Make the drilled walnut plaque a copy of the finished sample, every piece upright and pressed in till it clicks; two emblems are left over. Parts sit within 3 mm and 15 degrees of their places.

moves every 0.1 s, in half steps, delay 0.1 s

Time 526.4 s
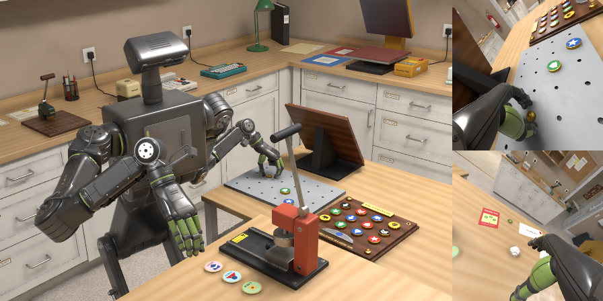C524 R465677527500600500559500419096t515488623i521606624m504606625r487607622l472604602e387669542 L534748754499600500403499525035t515478625i524428625m506428625r490460566l479461560e459721715

Lt500495500i500505500m500505500
L500504500e506504494
Lt500495500i500506500e512508491
Lt500494500i500506500m500505500e513508489
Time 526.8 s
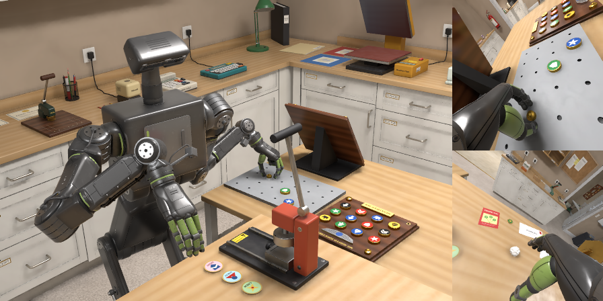C524 R465677527500600500559500419096t515488623i521606624m504606625r487607622l472604602e387669542 L534748754499600500403499525030t515476625i524431626m506432625r490460566l479461560e460722715

Li500506500e513508489
Lt500493499i500506499m500505500e514510487
L503504499t500492499i500506500m500505500e516510488
Li500505500m500505500e516508488
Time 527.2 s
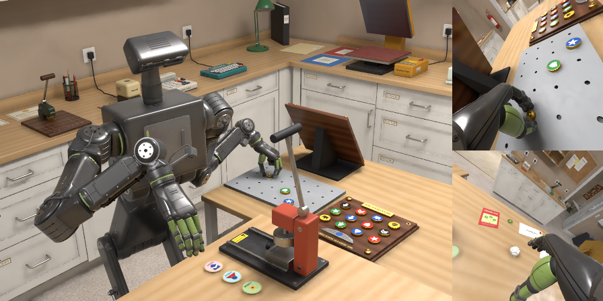C524 R465677527500600500559500419096t515488623i521606624m504606625r487607622l472604602e387669542 L533748754498600501403498525021t515474625i524438625m506437625r490460566l479461560e463723713

Lt500496500i500504500m500505500e515508490
Lt500495499i499501499m500501499e515508490
Lt501490497i499502498m500502498r500500498l500500498
Lt501485495i499505498m499504497r500500497e508504493
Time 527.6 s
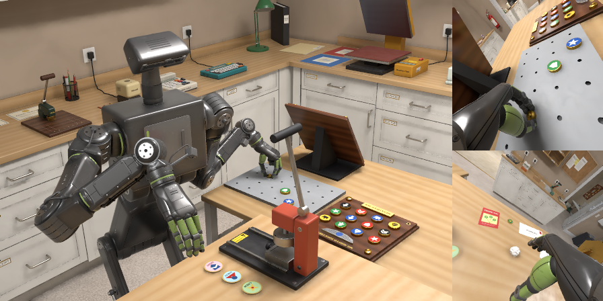C524 R465677527500600500559500419096t515488623i521606624m504606625r487607622l472604602e387669542 L534748754499600500403499525016t515472625i524442626m507440626r490460566l479461560e466725711

L500502500m499505498l501500497
L503490499i499506498m500506498r500500497
L501478498t501487497m500506498r500500497l501500497
L501464498
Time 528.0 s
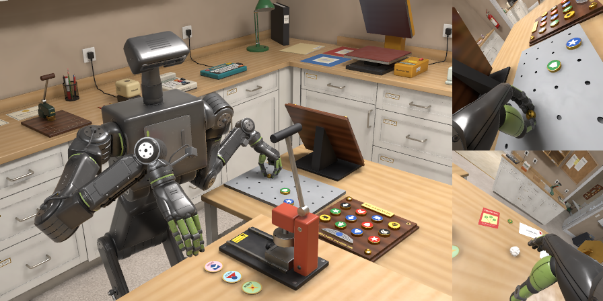C524 R465677527500600500559500419096t515488623i521606624m504606625r487607622l472604602e387669542 L533748754498600500403498525014t515469624i524441625m506440625r490460563l479461557e467726711

L504452497r500500497l500500498
L514436487l500500498
L528424474500502500500r499500497l500500498
L550418455e527484542
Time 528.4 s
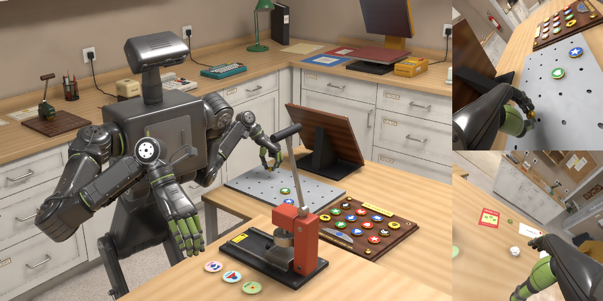C524 R465677527500600500559500419096t515488623i521606624m504606625r487607622l472604602e387669542 L535738753499600500403499525014t515469624i524441625m506440625r491460559l479461554e468724715

L565418440r500499498l500499498e519470561
L576426430e523462570
L580434426e531452579
L582442422498502499500r499498499l500499499e553454569
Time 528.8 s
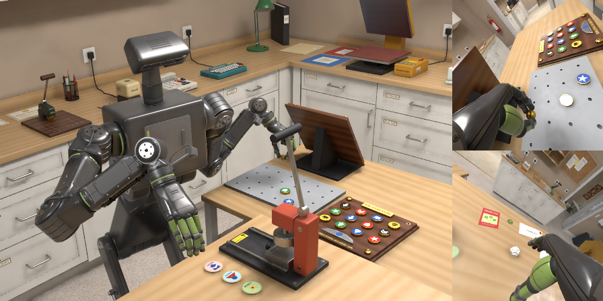C524 R466677527499600500559500419096t515488623i521606624m504606625r487607622l472604602e387669542 L548720740499600501403498526014t515469624i524441625m506440625r490459557l479460552e474718727

L584448419e573456554
L588454416498502499500e586456543
L590462417
L591470416
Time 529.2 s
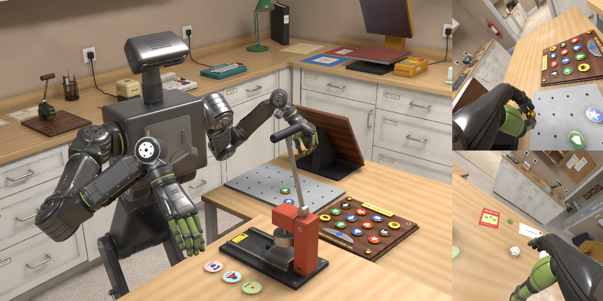C524 R466677528500600500559500419096t515488623i521606624m504606625r487607622l472604602e387669542 L567709723498600500404498527014t515469624i524441625m506440625r490458556l478459551e489708740

L591476416
L591484416501502498500
L592492414
L592504414
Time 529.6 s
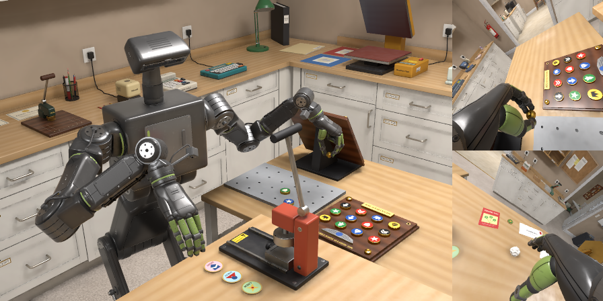C524 R466677527499600500559500419096t515488623i521606624m504606625r487607622l472604602e387669542 L588705704498600501404498528014t515469624i524441625m506440625r490458556l478459551e512701740

L592514414
L591522416497502498500
L590528417
L585534422e567462455
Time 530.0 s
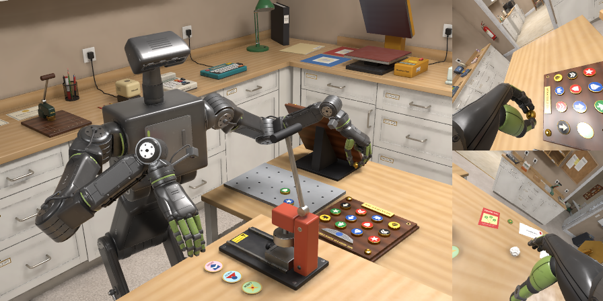C524 R466677527499600500559500419096t515488623i521606624m504606625r487607622l472604602e387669542 L608708685498600501404498529014t515469624i524441625m506440625r490458556l478459551e531691733

L579538425
L573542431
L568544440
L567548441
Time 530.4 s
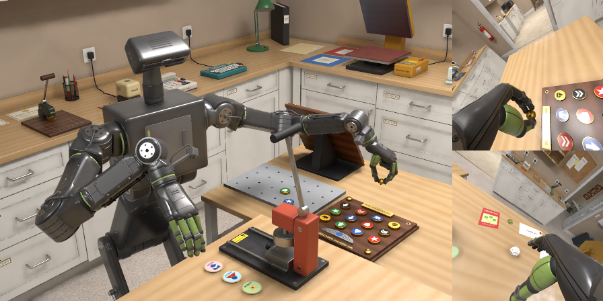C524 R466677527499600500559500419096t515488623i521606624m504606625r487607622l472604602e387669542 L624716671498600501405497530014t515469624i524441625m506440625r490458556l478459551e545682723

L567556437
L561558436499502497500
L549552445
L534540459
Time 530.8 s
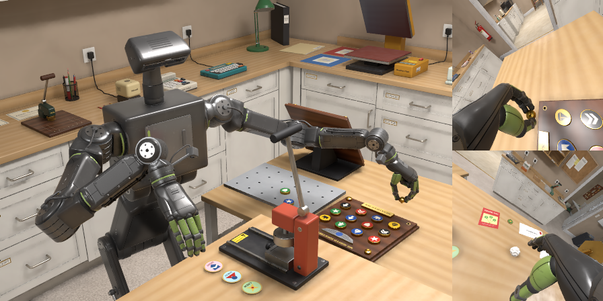C524 R466677527499600500559500419096t515488623i521606624m504606625r487607622l472604602e387669542 L641729657497600501404497529014t515469624i524441625m506440625r490458556l478459551e553686702

L515526477
L501516489499502497500
L497506496
hold
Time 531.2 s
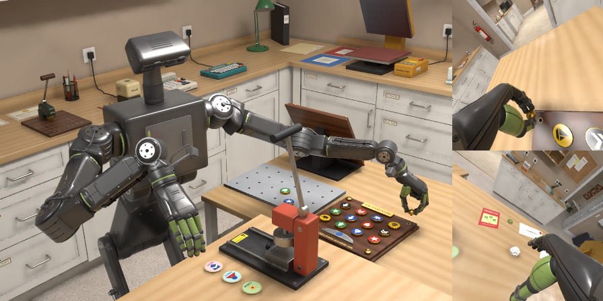C524 R466677527499600500559500419096t515488623i521606624m504606625r487607622l472604602e387669542 L646736651498600501405498530014t515469624i524441625m506440625r490458556l478459551e554686691

hold
hold
hold
hold
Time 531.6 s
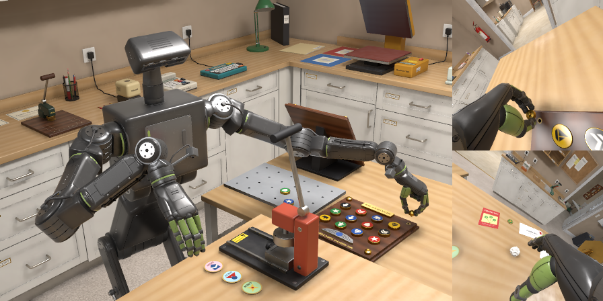C524 R466677527499600500559500419096t515488623i521606624m504606625r487607622l472604602e387669542 L646737651499600501405499531014t515469624i524441625m506440625r490458556l478459551e554687691

L495494502
hold
hold
hold
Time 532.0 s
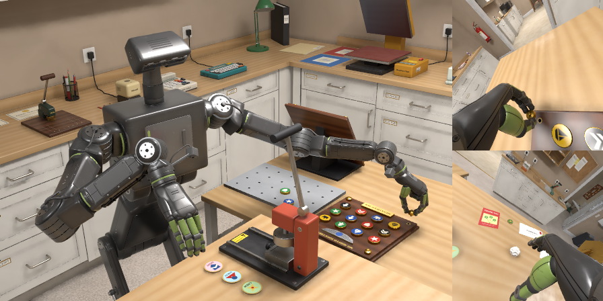C524 R466677527499600500559500419096t515488623i521606624m504606625r487607622l472604602e387669542 L646737651499600501405499531014t515469624i524441625m506440625r490458556l478459551e554687691

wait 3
L491506504
L487516507
L490522506
L495522504
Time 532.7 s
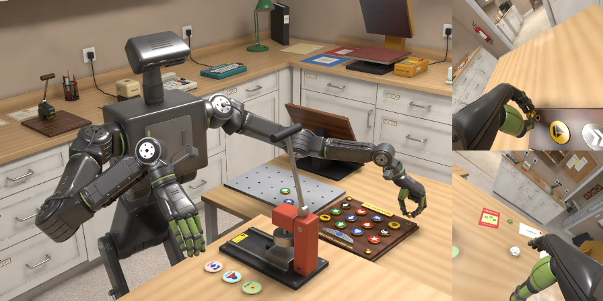C524 R466677527499600500559500419096t515488623i521606624m504606625r487607622l472604602e387669542 L644739652499600501405499531014t515469624i524441625m506440625r490458556l478459551e553688693

L496520503
L497516501
L497512501
L497508501
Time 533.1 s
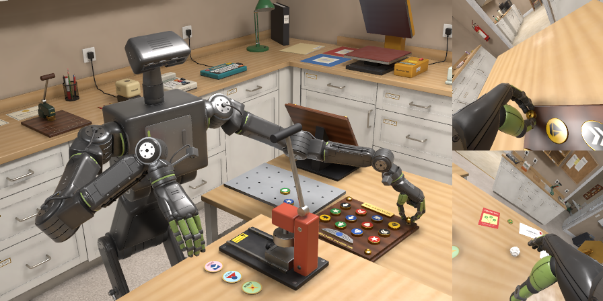C524 R466677527499600500559500419096t515488623i521606624m504606625r487607622l472604602e387669542 L644744652499600500405499531014t515469624i524441625m506440625r490458556l478459551e553689692

L496506500
L496506500
hold
hold
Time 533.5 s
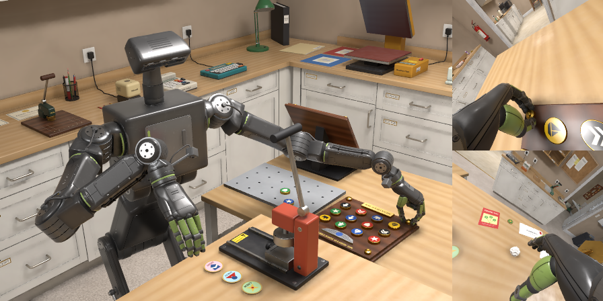C524 R466677527499600500559500419096t515488623i521606624m504606625r487607622l472604602e387669542 L644746652499600501405499531014t515469624i524441625m506440625r490458556l478459551e553690691

hold
Lt500494498i499503499m500504498
Lt500501500i500501500m500501500
Lt500502500i500498500m500498500
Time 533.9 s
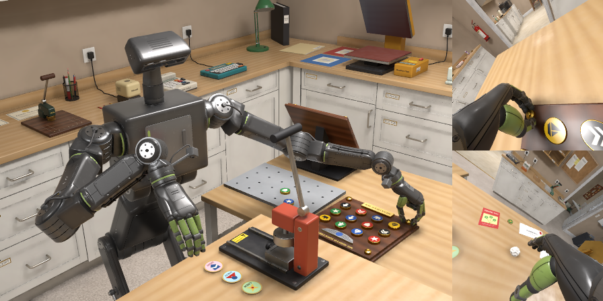C524 R466677527499600500559500419096t515488623i521606624m504606625r487607622l472604602e387669542 L644746652499600501405499531015t515470624i524441625m506439625r490458556l478459551e553690691

Lt500504500i500496500m500496500
Lt500507500i500490500m500491500r500501502l500501501
Lt500505500r500503503l500502505
Lt500502500m500495500r500501506
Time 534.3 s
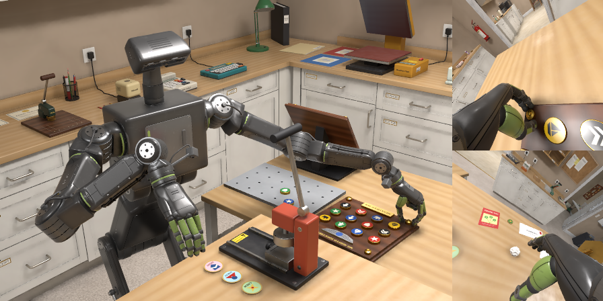C524 R466677527499600500559500419096t515488623i521606624m504606625r487607622l472604602e387669542 L644746652499600501405499531027t515475624i524434625m506433625r490458557l478459551e553690691

Li499499500m500499500r500501504
L497490501l501500502
L497480501r500500502l501500502
L495474502r500500502
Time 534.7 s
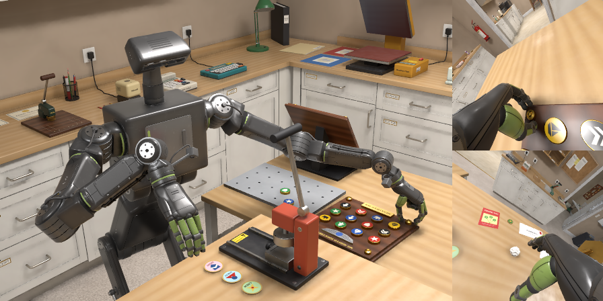C524 R466677527499600500559500419096t515488623i521606624m504606625r487607622l472604602e387669542 L644745652499600501405499531031t515476624i524431625m506430625r490460562l478461556e553690691

L493474501r500500502l500500502
L488482505501500503500r500500502l500500502
L480490507r500500502
L476496507500500504500r500500502
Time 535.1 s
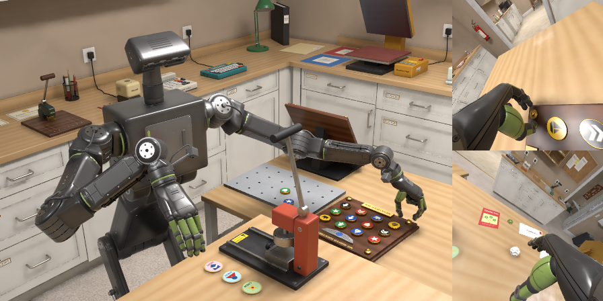C524 R466677527499600500559500419096t515488623i521606624m504606625r487607622l472604602e387669542 L643741653498600501405498531030t515476624i523431625m506430625r490460565l478461559e553689694

L481500505500500504500
L489504503501500503500
L495508502
L496512500
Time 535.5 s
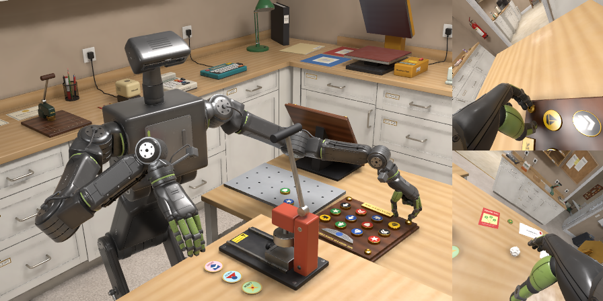C524 R466677527499600500559500419096t515488623i521606624m504606625r487607622l472604602e387669542 L640742654495600501405495530030t515476624i523431625m506430625r490460566l478461559e552690697

L497514501
L496518500
L494522499i500499500
L493526501
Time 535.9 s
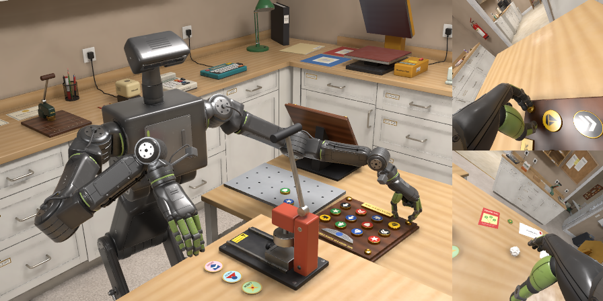C524 R465677527500600500559500419096t515488623i521606624m504606625r487607622l472604602e387669542 L640744654497600501405497530029t515476624i524432625m506432624r490460566l478461559e551691696

L493524501
Li500498501m501497502
hold
Li500497502m501496502
L491514500t500512500i500483501m502482502
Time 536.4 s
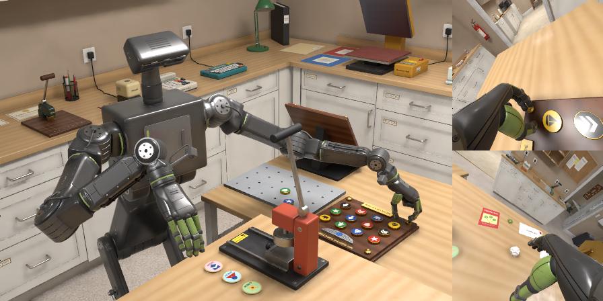C524 R465677527500600500559500419096t515488623i521606624m504606625r487607622l472604602e387669542 L640744654498600500405498530028t515476624i524432625m506433624r490460566l478461559e551691696

L491498500t500516500i500475500m502474501
L493480501i500474499m502472500
L497462501501504503500i500492500m501481500
L489444512500510500500i500504501m499501500
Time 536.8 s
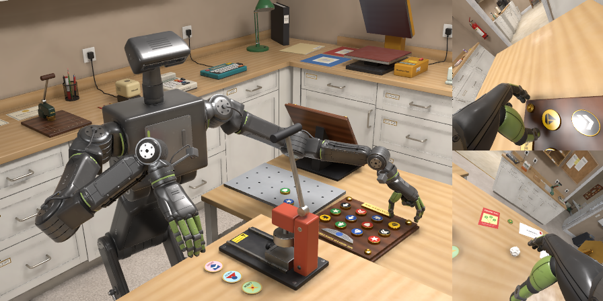C524 R466677527499600500559500419096t515488623i521606624m504606625r487607622l472604602e387669542 L639742653496600501405495531068t515491625i524408625m508407625r490460566l478461559e551691697

L474430527498520499500i500507501m499508500
L461420545498528499500m499509500
L453412556498536499500
L445412561498538499500
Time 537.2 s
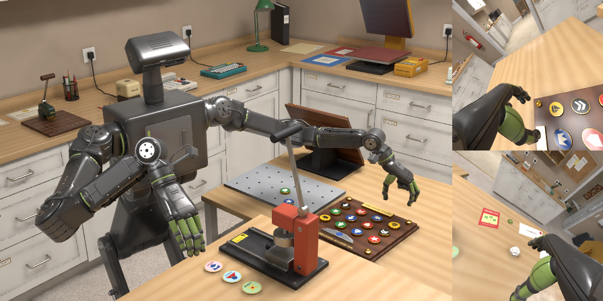C524 R466677527499600500559500419096t515488623i521606624m504606625r487607622l472604602e387669542 L634727660497600501411497546063t515492624i524414626m507413625r490460566l478461559e551686709

L443412560500538500500e475462578
L443416560500538500500e473484556
L443420560498538499500
L448426556498534499500
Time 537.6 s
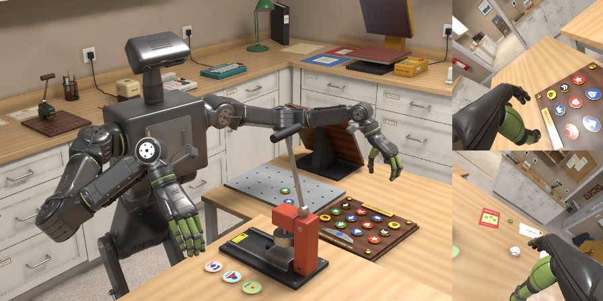C524 R466677527499600500559500419096t515488623i521606624m504606625r487607622l472604602e387669542 L623709673499600502428498569063t515492624i524414626m506415625r490460566l478461559e545679726

L458440547499526502500
L469456535501518503500
L478472522
L488484514
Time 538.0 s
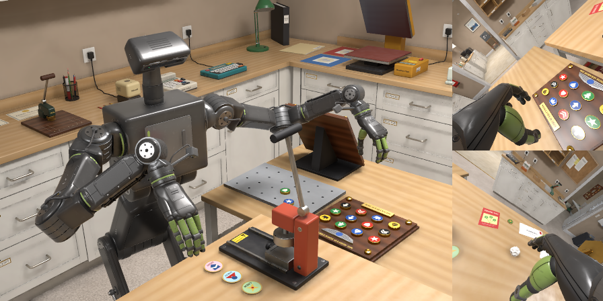C524 R466677527499600500559500419096t515488623i521606624m504606625r487607622l472604602e387669542 L615698682499600501440499580063t515492624i524414626m506415625r490460566l478461559e542680730

hold
hold
hold
hold
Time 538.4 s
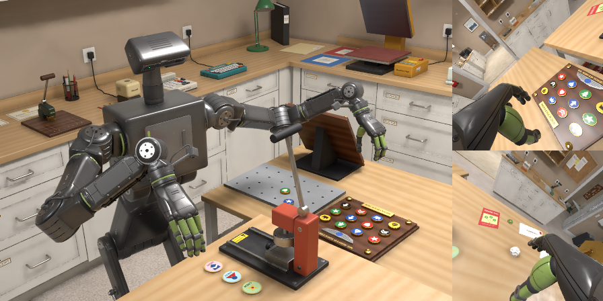C524 R466677527499600500559500419096t515488623i521606624m504606625r487607622l472604602e387669542 L614697683498600501441498580063t515492624i524414626m506415625r490460566l478461559e541680730

hold
hold
hold
hold
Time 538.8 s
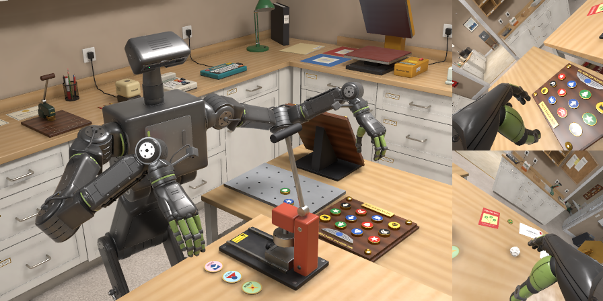C524 R466677527499600500559500419096t515488623i521606624m504606625r487607622l472604602e387669542 L614697683498600501440498580063t515492624i524414626m506415625r490460566l478461559e541680730

hold
hold
hold
hold
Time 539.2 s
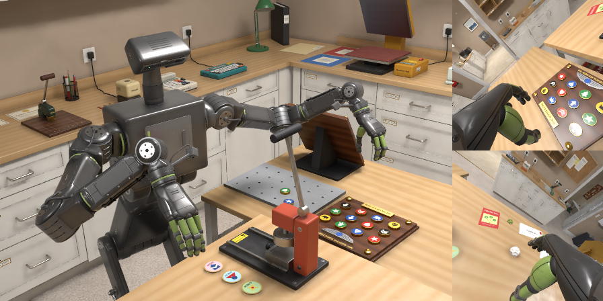C524 R466677527499600500559500419096t515488623i521606624m504606625r487607622l472604602e387669542 L614697683498600501440498580063t515492624i524414626m506415625r490460566l478461559e541680730

done
